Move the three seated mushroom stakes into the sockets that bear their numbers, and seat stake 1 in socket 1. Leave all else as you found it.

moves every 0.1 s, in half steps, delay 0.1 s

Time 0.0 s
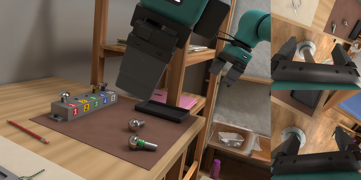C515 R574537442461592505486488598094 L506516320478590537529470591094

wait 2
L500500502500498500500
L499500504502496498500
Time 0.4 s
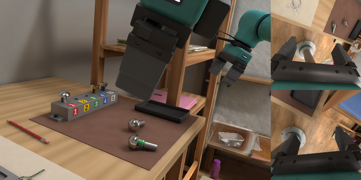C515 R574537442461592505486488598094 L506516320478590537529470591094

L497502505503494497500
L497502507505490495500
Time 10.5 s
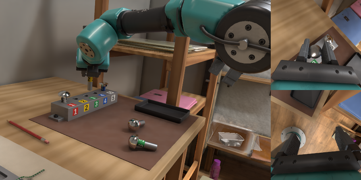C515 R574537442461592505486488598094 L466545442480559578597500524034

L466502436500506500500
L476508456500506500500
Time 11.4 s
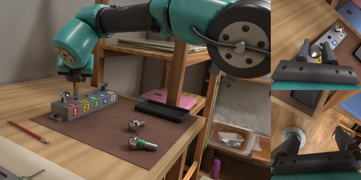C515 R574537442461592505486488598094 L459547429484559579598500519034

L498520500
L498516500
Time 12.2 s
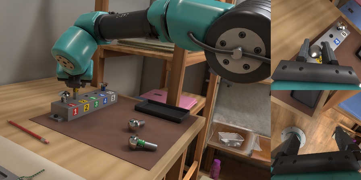C515 R574537442461592505486488598094 L459551429484559579598500519034

L500524498
L500530498
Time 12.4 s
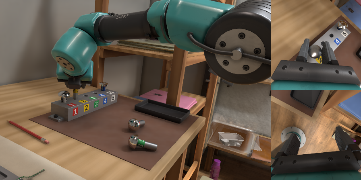C515 R574537442461592505486488598094 L459553429484559579598500519034

L502522500
L502514500
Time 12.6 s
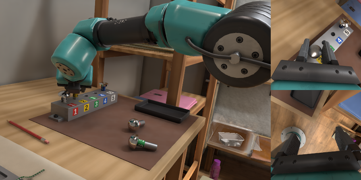C515 R574537442461592505486488598094 L459555429484559579598500519034

hold
L500502500
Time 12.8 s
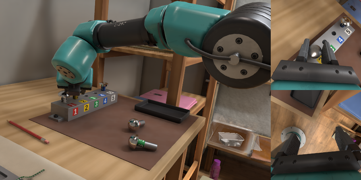C515 R574537442461592505486488598094 L459556429484559579598501519034

hold
hold
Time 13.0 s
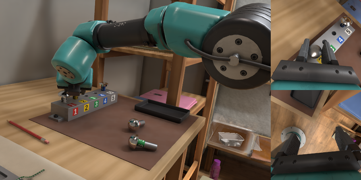C515 R574537442461592505486488598094 L459557429484559579598500519034

L500500500500500500511
hold
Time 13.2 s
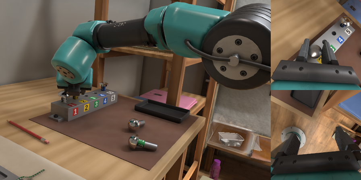C515 R574537442461592505486488598094 L459557429484559579598500519034

hold
hold
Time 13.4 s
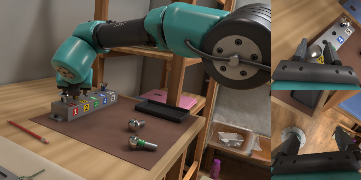C515 R574537442461592505486488598094 L459557429484559579598500519045

L502498500
L500482500
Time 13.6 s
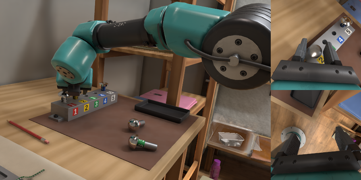C515 R574537442461592505486488598094 L459557429484559579598500519045

L500464502
L504462507500496498500
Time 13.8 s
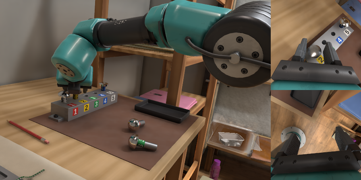C515 R574537442461592505486488598094 L459554429484559579598500519045

L510472516498492498500
L521482541498490498500
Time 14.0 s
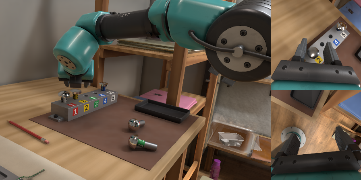C515 R574537442461592505486488598094 L460550430483559579598499521045

L535486566498488500500
L545492585496486501500
